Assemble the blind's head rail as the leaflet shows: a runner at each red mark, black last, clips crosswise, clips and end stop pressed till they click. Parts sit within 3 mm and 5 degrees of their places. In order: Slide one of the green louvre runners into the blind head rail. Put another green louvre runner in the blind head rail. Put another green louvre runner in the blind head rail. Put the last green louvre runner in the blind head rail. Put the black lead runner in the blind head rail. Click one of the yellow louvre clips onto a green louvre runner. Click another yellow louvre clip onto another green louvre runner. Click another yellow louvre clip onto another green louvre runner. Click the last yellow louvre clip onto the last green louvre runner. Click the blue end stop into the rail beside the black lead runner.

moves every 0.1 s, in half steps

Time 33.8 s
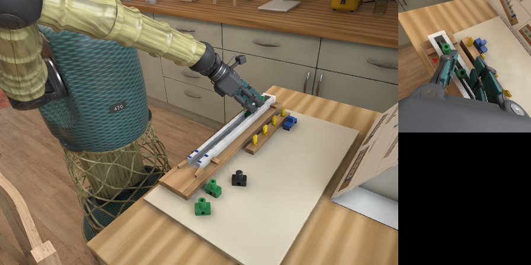C536 R535625457568573507508501400037e422520383

R497476493
R487468473500504500500e463470502
R475468448500506500500
R464480424500508500500
R457496410501510502500
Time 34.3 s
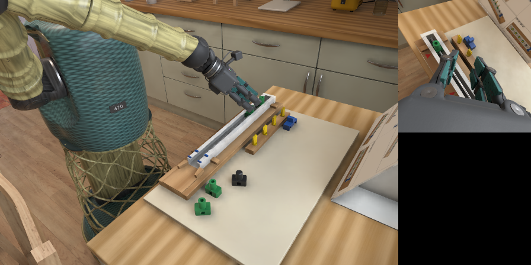C536 R530618446568573504504501400037e410514380

R457504405501510502500
R458504407498512501500
R457504405498512501500
R455504406500512500500
R455504406500512500500
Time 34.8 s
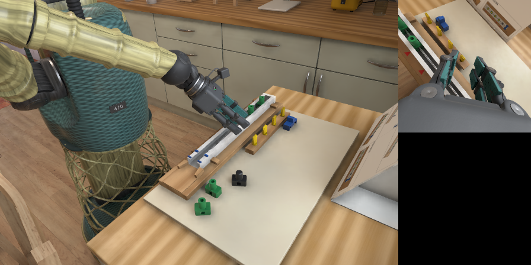C536 R518619420568573497494502400037e389517369

R455504406499510503500
R457504405499510503500
R457504405498512501500
R457504405498512501500
R458502407500512500500
